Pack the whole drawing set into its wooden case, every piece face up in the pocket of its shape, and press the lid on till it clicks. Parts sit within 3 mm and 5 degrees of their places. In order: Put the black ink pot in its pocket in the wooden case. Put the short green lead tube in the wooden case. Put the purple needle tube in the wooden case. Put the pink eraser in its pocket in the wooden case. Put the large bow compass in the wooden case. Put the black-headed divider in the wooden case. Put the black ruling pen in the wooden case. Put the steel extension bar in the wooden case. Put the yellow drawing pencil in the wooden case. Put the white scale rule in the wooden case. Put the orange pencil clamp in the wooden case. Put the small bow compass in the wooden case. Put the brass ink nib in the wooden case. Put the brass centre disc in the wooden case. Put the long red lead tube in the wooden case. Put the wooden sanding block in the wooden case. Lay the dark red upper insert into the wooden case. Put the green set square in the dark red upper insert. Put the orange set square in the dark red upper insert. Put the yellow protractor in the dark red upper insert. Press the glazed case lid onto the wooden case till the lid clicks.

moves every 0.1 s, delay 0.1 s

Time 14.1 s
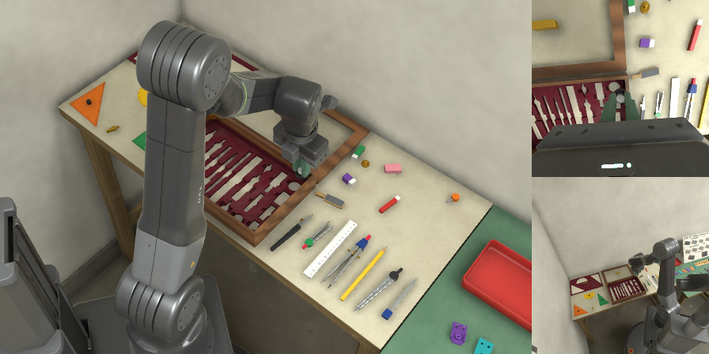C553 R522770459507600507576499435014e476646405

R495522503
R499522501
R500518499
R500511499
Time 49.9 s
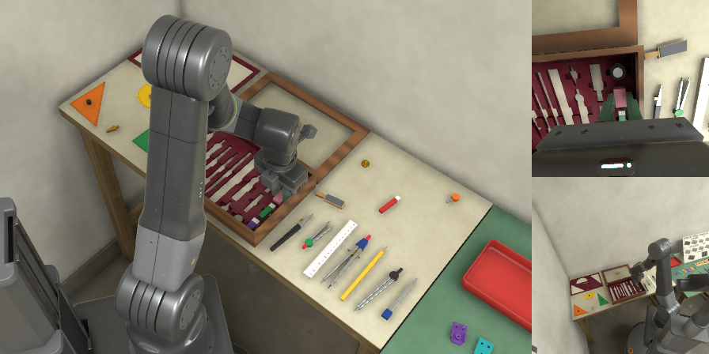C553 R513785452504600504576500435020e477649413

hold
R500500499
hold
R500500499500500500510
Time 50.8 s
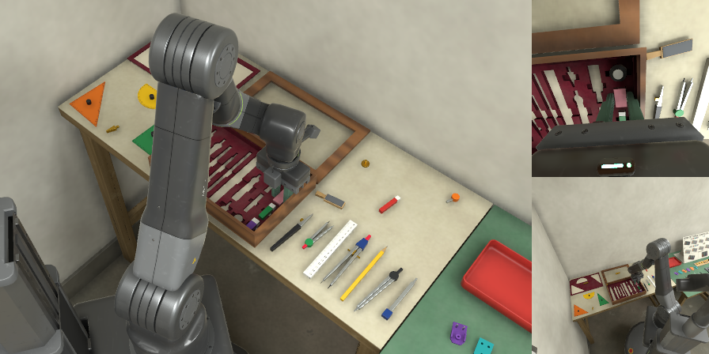C553 R513786452500600500576500435023e478650415

hold
R500492499
R501483499
R500477499
R500475498
R504477495
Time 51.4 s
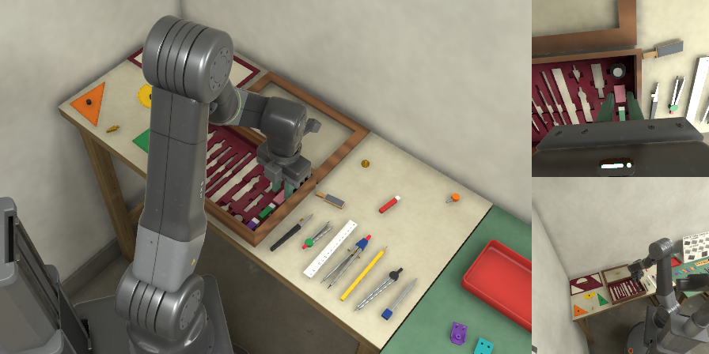C553 R513780452500600500576500435023e476648410

R509482490500500500508
R517490481
R526496472
R534502463
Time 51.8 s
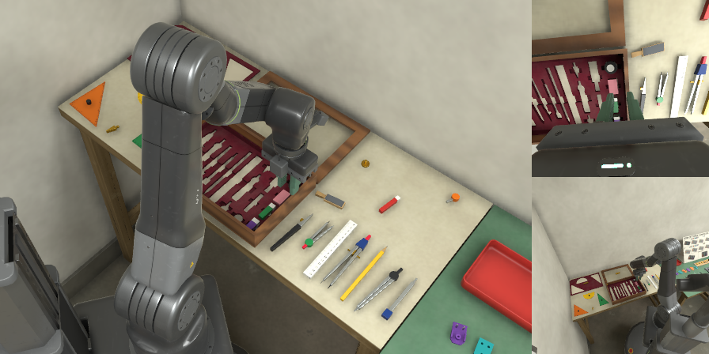C553 R517772447500600500576500435023e475645402

R539507457
R542511454
R541513455500501500500
R536513461
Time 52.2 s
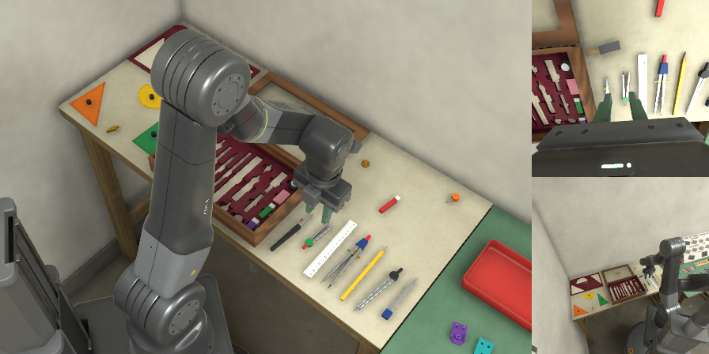C553 R534775429500600501576501435031e483645398

R529513468
R520513477
R512511486499500499500
R506507494
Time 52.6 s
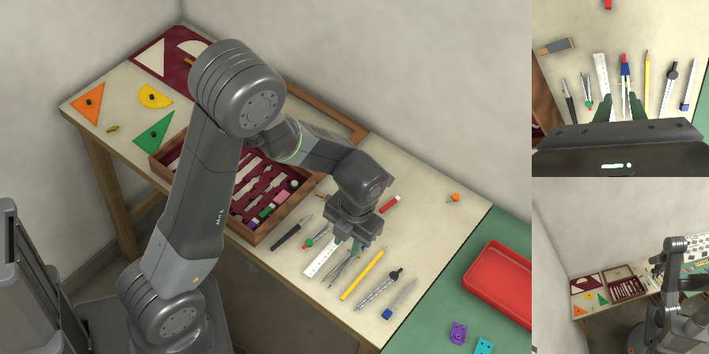C553 R546781415499600501575501434031e494648397

R501504498
hold
hold
hold
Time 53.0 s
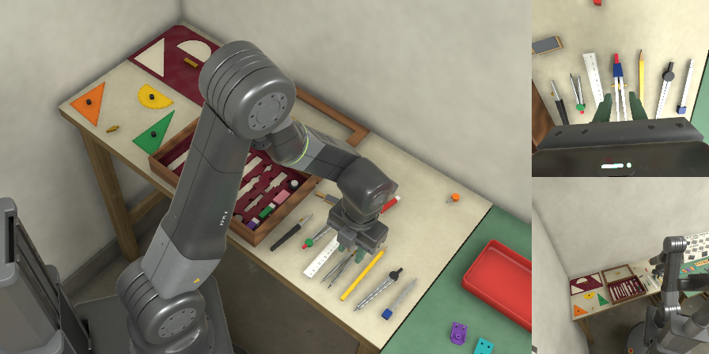C553 R548783414500600500575500434031e497649398

hold
R500506500
R499513501500501500500
R499513500
R499509500
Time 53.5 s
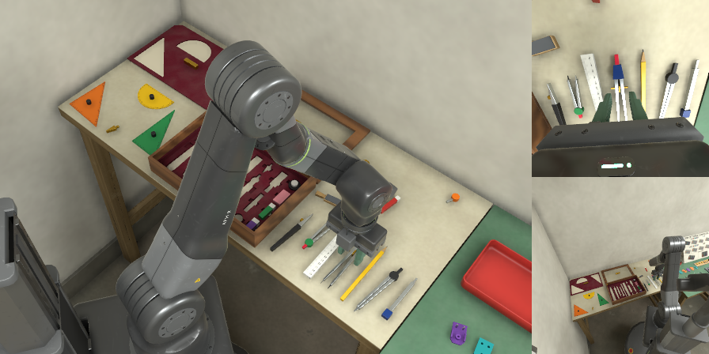C553 R548787414500600500575500434031e499651399

hold
R499501499
R500500499500500500469
hold
hold
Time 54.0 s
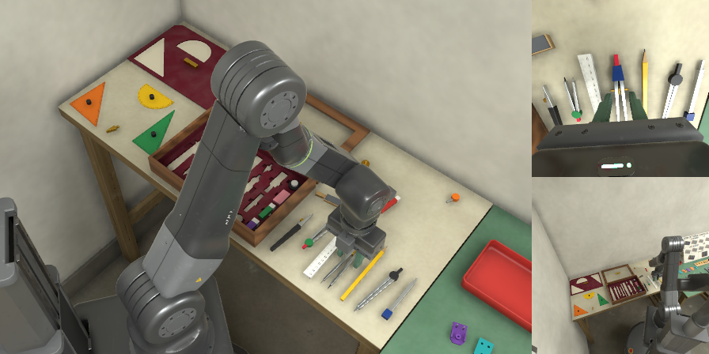C553 R548789414500600500575500433031e500652401

R499499499
hold
hold
hold
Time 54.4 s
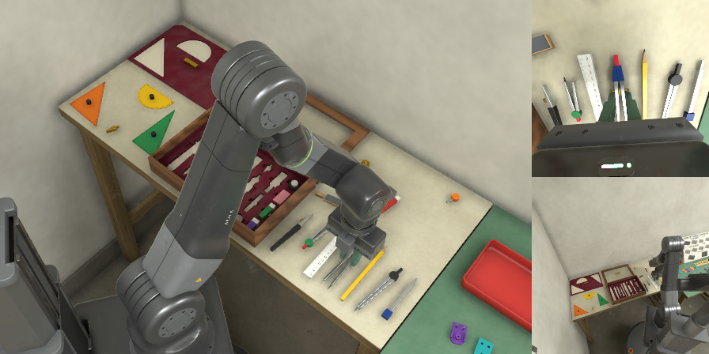C553 R548789414500600500575500433017e500652401

hold
R495490503
R490481508
R481477515
R472477522
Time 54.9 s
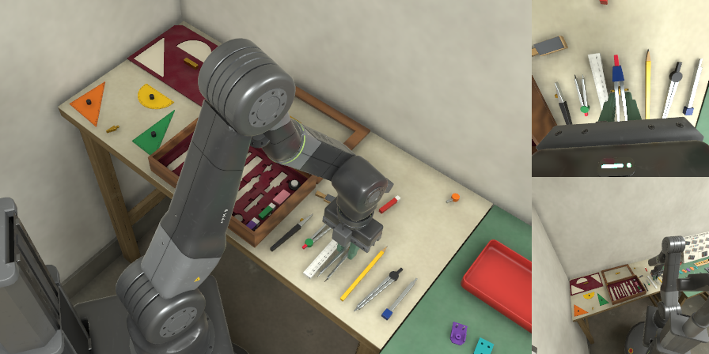C553 R545783417500600500575500433017e496650399

R464478530501500499500
R458480535
R455484537
R455487538
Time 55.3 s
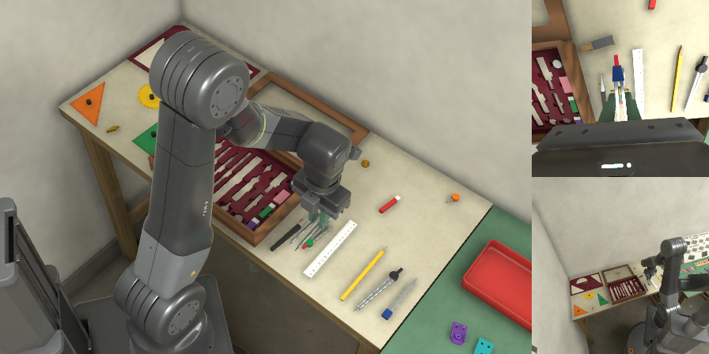C553 R529774430501600500575499433017e481644397

R455491538501499500500
R455496538
R455500538
R455502539
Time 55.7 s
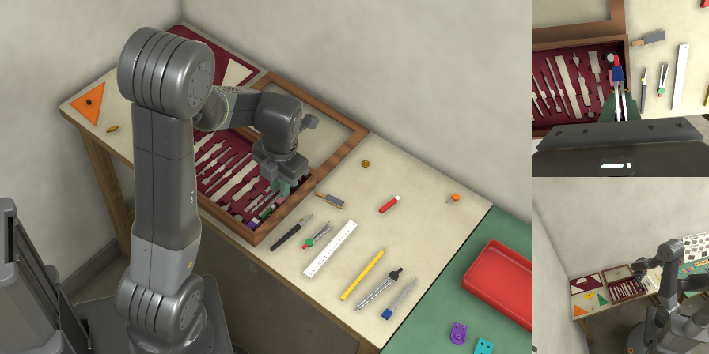C553 R509772447502600500575499434017e471643399

R455505539502499500500
R455507538
R455508538
R455509538
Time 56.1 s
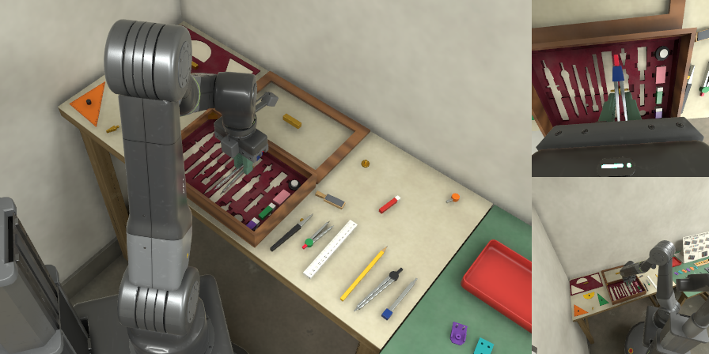C553 R489774465503600502576499435017e464645407

R455509538
R457509537
R463510532501500500500
R469510526
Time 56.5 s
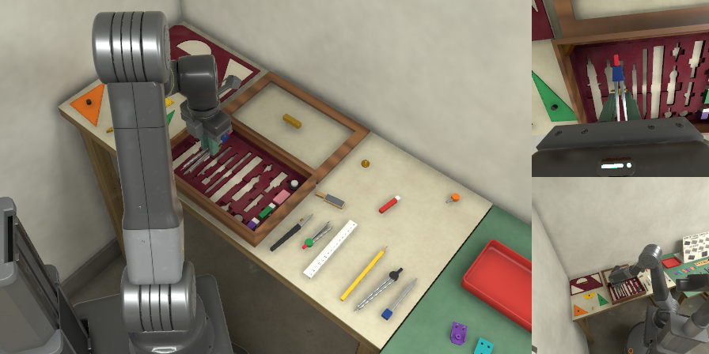C553 R470778481503600502576499435017e456650418

R479509518
R488509511
R495508505
R499506502501499500500
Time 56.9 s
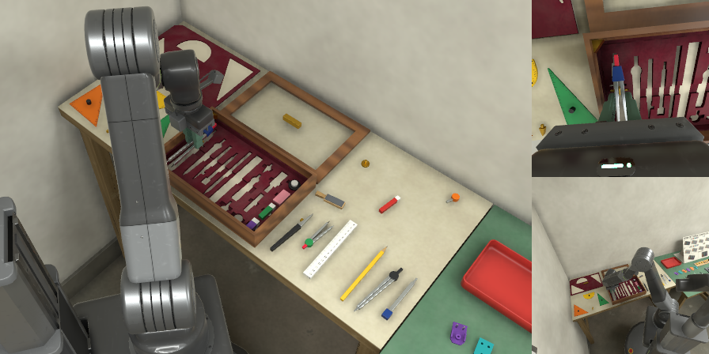C553 R462782488503600502576499435017e451654426

R500503500
R501502499
hold
hold
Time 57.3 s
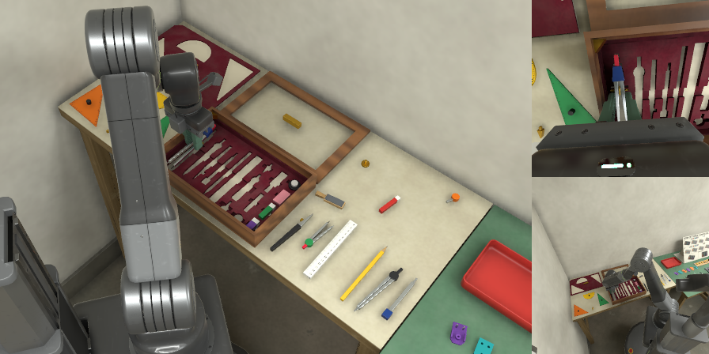C553 R462784489503600503576500435017e451655427

R500499499
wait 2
R500501499500501500500
R500502499
R500503499
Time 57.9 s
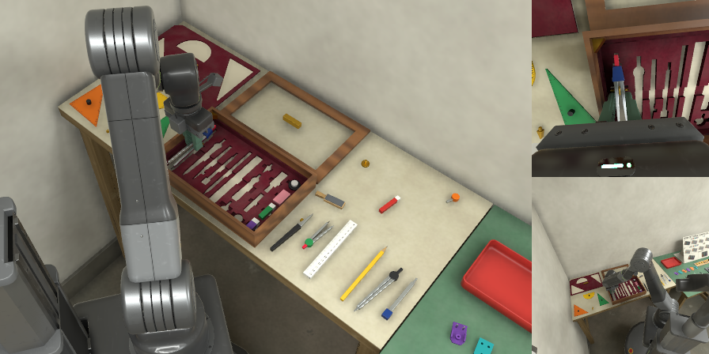C553 R461784488503600503576500435017e451655428

R501504500
R501503500499500502500
R500502500498500503500
hold
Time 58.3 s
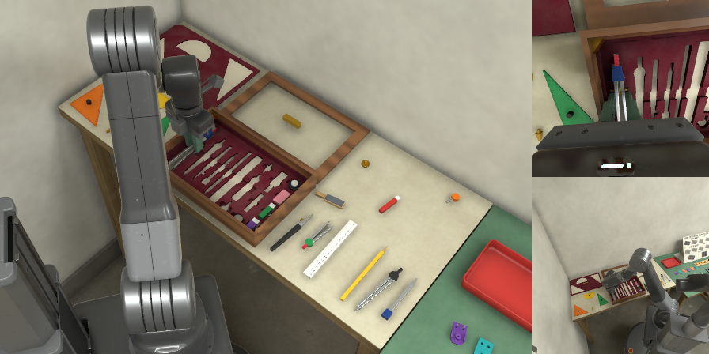C553 R461786489501600501576500435017e451656429

R500500499
hold
hold
R500500499499500500510
R500500499499500500505
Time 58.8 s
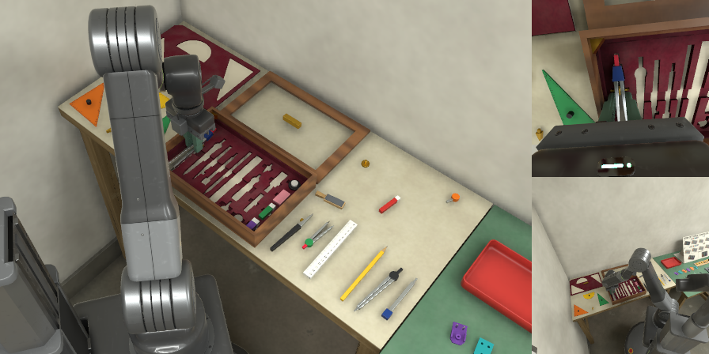C553 R461786489500600501576500435017e451656430

hold
hold
hold
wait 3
R501493499
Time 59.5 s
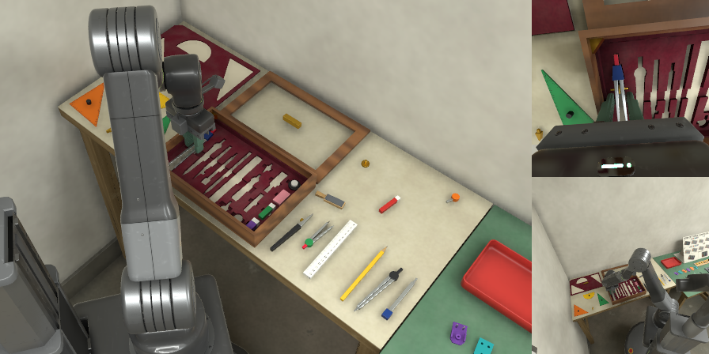C553 R461786489500600500576500435022e451657430

R503486497
R508483492500501500500
R515485486
R525488478500501500500
